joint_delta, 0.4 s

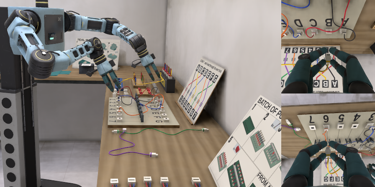R joints 49 38 -67 122 36 -87 -33, 460 -69 164, 47 14 -87, -27 96 0, 3, tips 19 -10 131, 19 10 131, -19 13 132, -19 -13 132. L joints 85 47 -99 96 55 -67 -15, 598 242 169, 48 14 -87, -28 96 0, 3, tips 19 10 131, 19 -10 131, -19 -13 132, -19 13 132. Torso joints 761. Base. Camera 918 -1540 509, -21 95 -24, 97 23 3

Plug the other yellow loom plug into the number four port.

R496503497501495505501500t500500500i500500500m500463475r500537475 L490497496495490509506501i500499500m500537475r500463475
